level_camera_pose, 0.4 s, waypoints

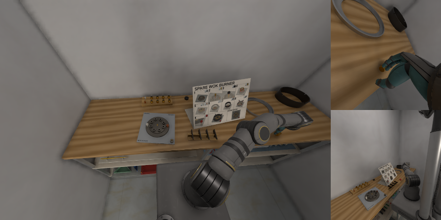R 719 629 352, -5 99 -11, 86 10 50, 36, tips 13 15 104, 20 64 105, 5 64 105. Base. Camera 693, 0 76 65, 100 0 0
R680657338495599489586510550036t500500500i500500500m500500500 B500500500

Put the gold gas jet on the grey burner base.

R683657339525594477554506584036
